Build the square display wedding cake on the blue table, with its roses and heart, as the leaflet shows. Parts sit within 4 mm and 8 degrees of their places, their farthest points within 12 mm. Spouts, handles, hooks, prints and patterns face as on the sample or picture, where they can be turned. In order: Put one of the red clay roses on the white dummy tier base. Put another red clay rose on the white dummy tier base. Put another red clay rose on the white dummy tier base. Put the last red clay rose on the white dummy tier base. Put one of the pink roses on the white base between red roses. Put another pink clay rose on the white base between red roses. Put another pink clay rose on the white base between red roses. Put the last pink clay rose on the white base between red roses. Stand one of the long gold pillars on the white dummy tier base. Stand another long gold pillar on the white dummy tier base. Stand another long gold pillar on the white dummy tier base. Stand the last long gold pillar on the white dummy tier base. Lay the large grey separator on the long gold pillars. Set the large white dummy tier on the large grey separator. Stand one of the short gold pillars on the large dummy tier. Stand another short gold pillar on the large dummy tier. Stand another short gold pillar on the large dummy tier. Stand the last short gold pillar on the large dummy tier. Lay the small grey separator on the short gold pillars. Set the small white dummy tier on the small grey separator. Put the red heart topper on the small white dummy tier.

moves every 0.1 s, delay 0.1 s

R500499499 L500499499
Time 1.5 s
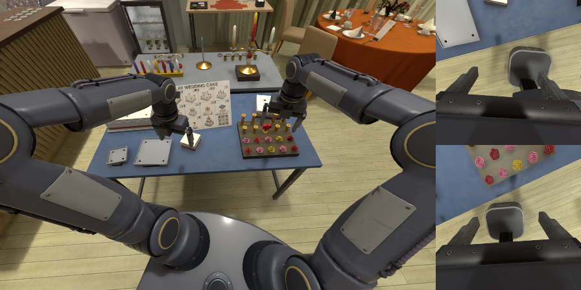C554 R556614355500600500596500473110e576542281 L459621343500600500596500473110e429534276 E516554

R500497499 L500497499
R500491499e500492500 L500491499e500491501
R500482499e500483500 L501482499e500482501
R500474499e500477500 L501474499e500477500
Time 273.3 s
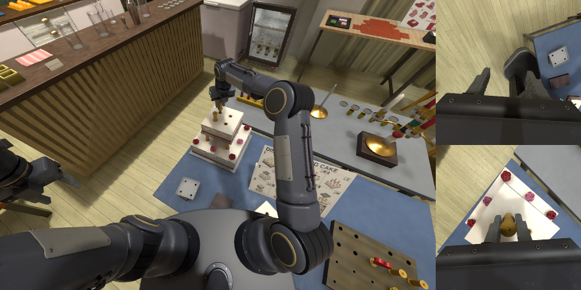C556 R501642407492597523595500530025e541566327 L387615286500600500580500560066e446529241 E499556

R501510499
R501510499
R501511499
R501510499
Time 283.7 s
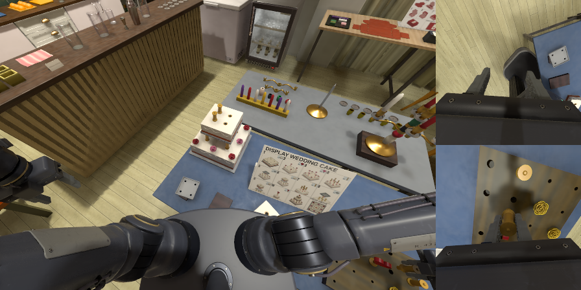C556 R672683240500600500483500401024e623574268 L387615286499600500580500560066e445529242 E499556

R475461545500489501500
R471467550500486501500
R469469551500484500500
R468471550500483500500
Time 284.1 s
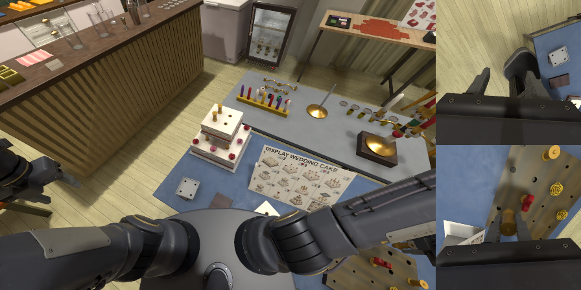C556 R662667259500600500499500400024e609557275 L387615286499600500580500560066e445529242 E499556

R468471550500484501500
R466469550500484501500
R466470548500484500500
R465470547500483500500
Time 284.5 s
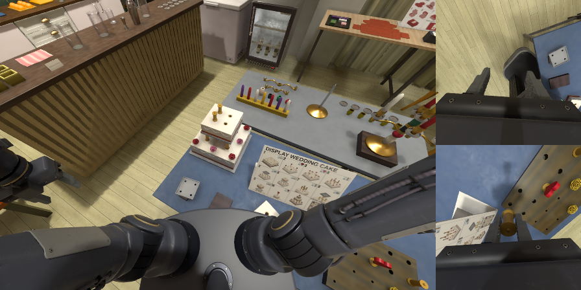C556 R649655279500600500523500403024e594544275 L387615286499600500580500560066e445529242 E499556

R464470547500483501500
R462470547500483501500
R461472546500484500500
R459476546501483500500
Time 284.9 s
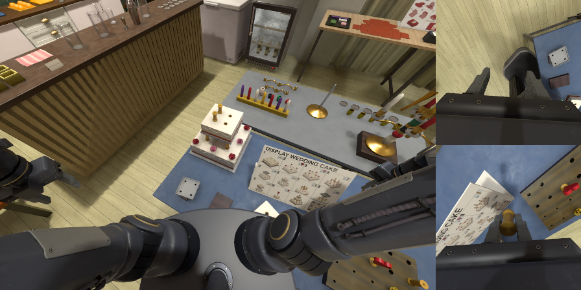C556 R634643299500600499545499411024e582536268 L387615286500600500580500560066e445529242 E499556

R457481547501482501500
R455487547500482501500
R454493546500482500500
R452496546500481500500
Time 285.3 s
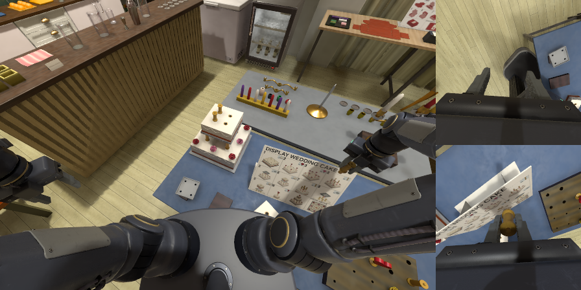C556 R616636318500600500566500425024e579534264 L387615286500600500580500560066e445529242 E499556

R450498545500481501500
R450498543500482501500
R450498542501481500500
R447498541501481500500
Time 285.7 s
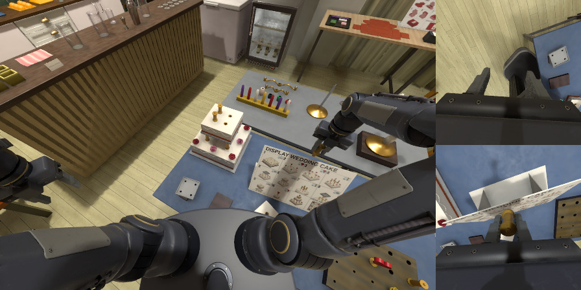C556 R596635337500600499584500445024e578535272 L387615286500600500580500560066e445529242 E499556

R446499539501481500500
R446499537500482501500
R446498536500482501500
R445498535501482500500
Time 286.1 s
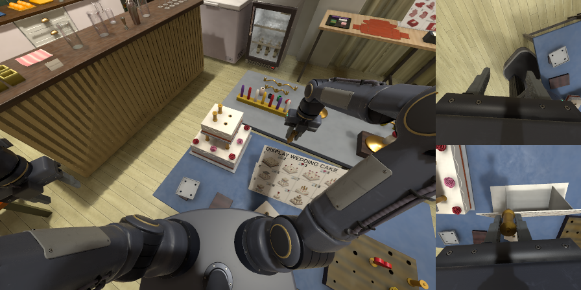C556 R573634353500600499595500470024e575537284 L387615286500600500580500560066e445529242 E499556

R444498533501481500500
R443498532500482500500
R442498531500482501500
R442498529501482501500
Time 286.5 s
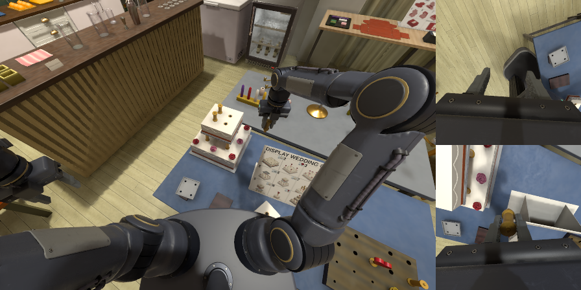C556 R550634367500600499600500496024e568541297 L387615286500600500580500560066e445529241 E499556

R441498528501482500500
R442498526501483500500
R442498525500484500500
R451498521500489500500
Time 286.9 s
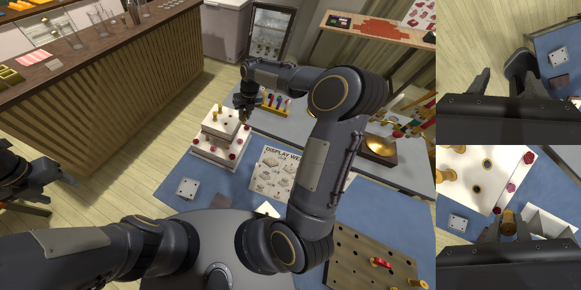C556 R525633379500600500598500521024e557547310 L387615286500600500580500560066e446529241 E499556

R460499516500494500500
R472499510501498501500
R482499506
R492499502
